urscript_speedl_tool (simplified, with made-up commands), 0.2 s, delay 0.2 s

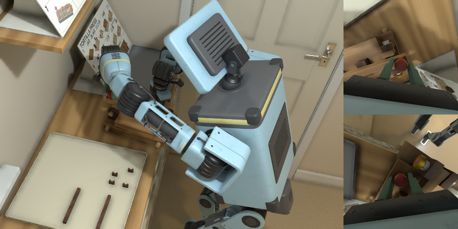R 73 1293 1332, -1 100 1, 42 1 -91, 39. L -136 1245 1346, -1 100 0, -63 -1 78, 39. Base. Camera 1380, 7 71 70, 99 -10 0

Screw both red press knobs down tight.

right: speedl(in_tool([0.000, 0.000, 0.000, 0.01, 0.01, 1.54]), a=5)
right: rq_move(193)
left: speedl(in_tool([0.002, -0.003, 0.000, -0.01, -0.01, 1.54]), a=5)
left: rq_move(193)
set_base([0.000, 0.000, 0.00])
